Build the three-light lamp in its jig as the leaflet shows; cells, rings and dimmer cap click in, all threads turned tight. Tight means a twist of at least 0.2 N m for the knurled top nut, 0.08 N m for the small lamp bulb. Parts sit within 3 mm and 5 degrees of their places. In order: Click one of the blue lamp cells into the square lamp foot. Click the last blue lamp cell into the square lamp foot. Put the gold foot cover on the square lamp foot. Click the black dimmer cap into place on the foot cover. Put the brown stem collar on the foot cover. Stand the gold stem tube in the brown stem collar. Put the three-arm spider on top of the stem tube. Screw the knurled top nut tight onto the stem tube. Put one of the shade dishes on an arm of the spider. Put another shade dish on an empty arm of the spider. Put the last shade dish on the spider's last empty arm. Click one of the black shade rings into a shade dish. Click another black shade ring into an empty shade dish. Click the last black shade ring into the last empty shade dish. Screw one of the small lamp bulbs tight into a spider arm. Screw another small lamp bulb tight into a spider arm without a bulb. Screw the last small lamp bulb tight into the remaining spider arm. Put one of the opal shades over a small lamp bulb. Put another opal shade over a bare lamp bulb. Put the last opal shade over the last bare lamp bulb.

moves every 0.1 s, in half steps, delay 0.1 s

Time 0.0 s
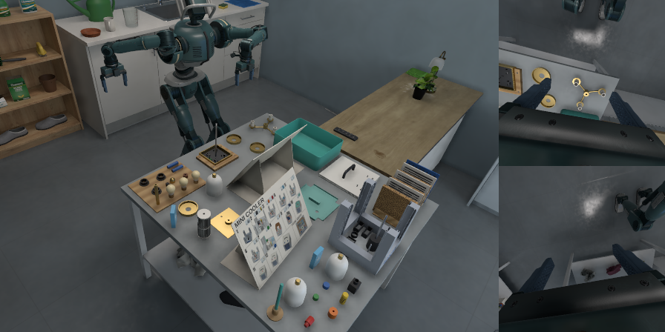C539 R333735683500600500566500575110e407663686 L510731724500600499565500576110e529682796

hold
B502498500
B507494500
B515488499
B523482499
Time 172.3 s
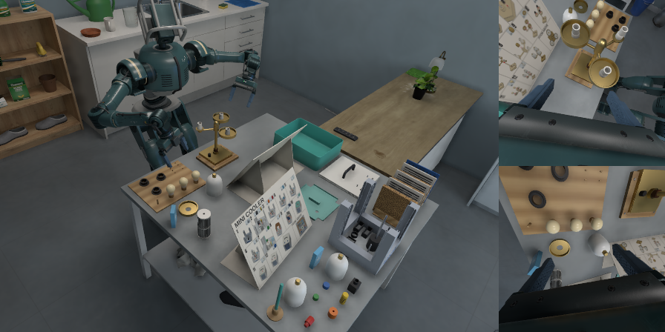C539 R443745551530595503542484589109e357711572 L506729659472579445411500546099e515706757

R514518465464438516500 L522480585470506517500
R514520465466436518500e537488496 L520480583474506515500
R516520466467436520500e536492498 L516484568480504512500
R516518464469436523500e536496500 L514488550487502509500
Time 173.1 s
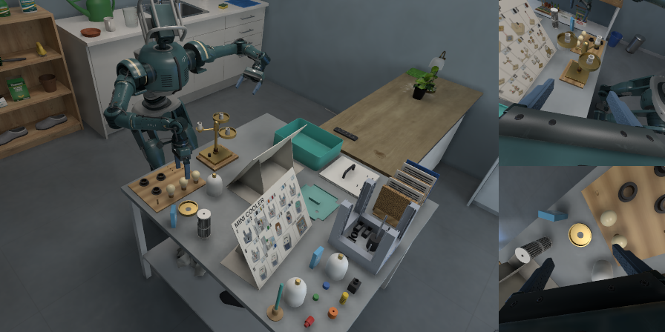C539 R450753535507596473446526580109e374709571 L511723684459558429414500550099e499702787

R516528464480438536500
R516534464481440538500
R516542468481442540500
R511554471483444540500
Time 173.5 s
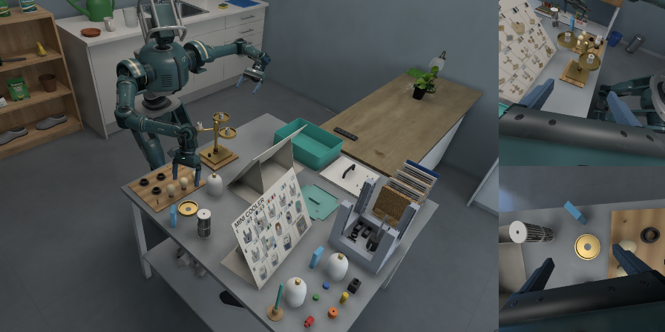C539 R453759528497592461414518547109e384709573 L512723684459558429414500550099e498702787

R508574481491462527500
R505588491497484512500
R502580498e515528512
R500558500498498500500
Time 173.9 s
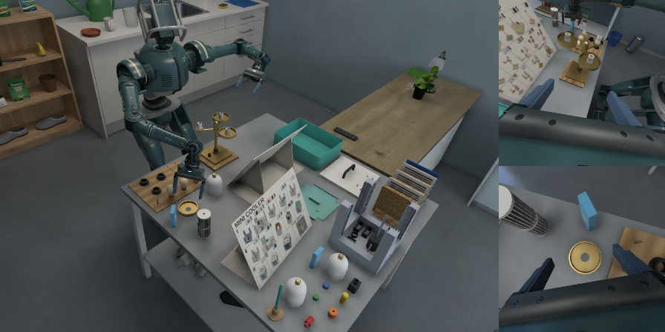C539 R455777523490587452402500519109e392715576 L512723684459558429414500550099e498702787

R500536500
R500520502
R500508502
R500502500
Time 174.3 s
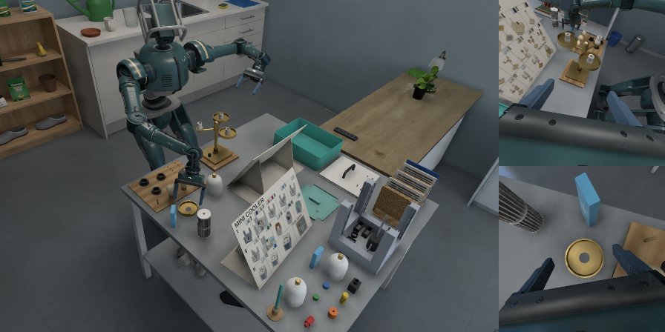C539 R456784523491587451402500519109e393718577 L512723684459558429414500550099e498702787

hold
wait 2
R500512500
R500526500
R500538500
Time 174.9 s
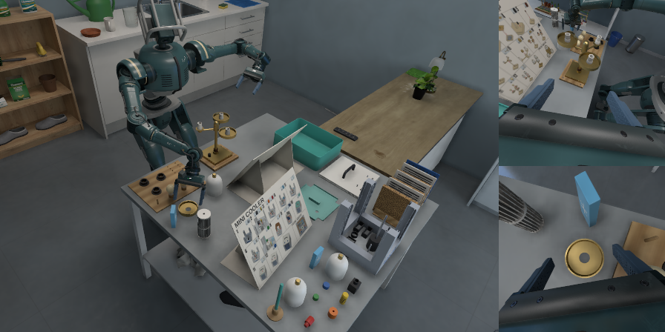C539 R455785523491587451402500519109e393719578 L512723684459558429414500550099e498702787

R500542500
R500536500
R500526500
R500516500
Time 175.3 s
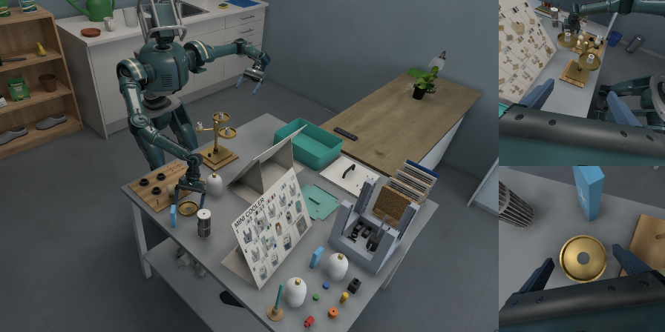C539 R455793523491587451402500519109e396723580 L512723684459558429414500550099e498702787

R500508500
R500504500
hold
hold
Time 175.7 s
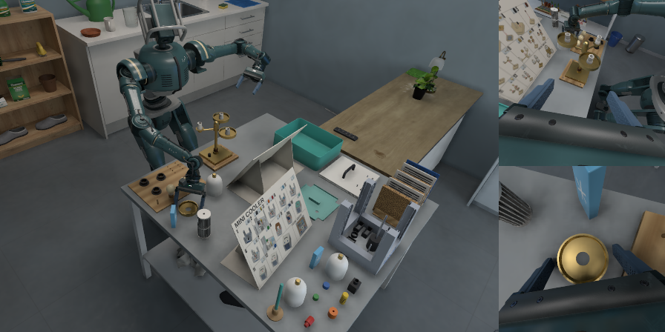C539 R456796523491587451402500519109e396725580 L512723684459558429414500550099e498702787

hold
R500500500500500500460
R500500500500500500460
R500500500500500500460
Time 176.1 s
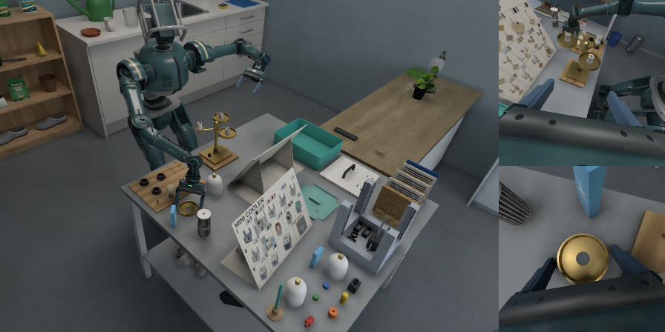C539 R456796523491587451402500519099e396725580 L512723684459558429414500550099e498702787

R500500500500500500460
R500500500500500500490
R500500500500500500490
R500492500500500500490
R500480500
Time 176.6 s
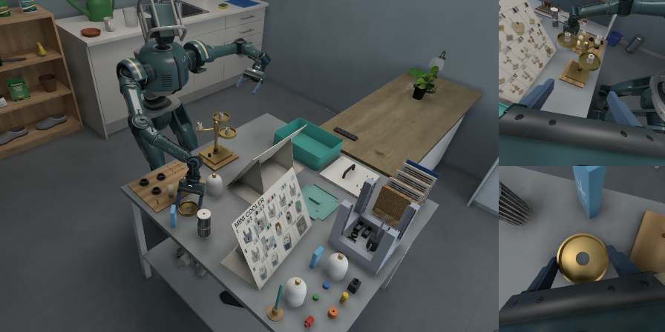C539 R456796523491587451402500519089e396725580 L512723684459558429414500550099e498702787

R499460506
R500442518
R500430534
R502424555
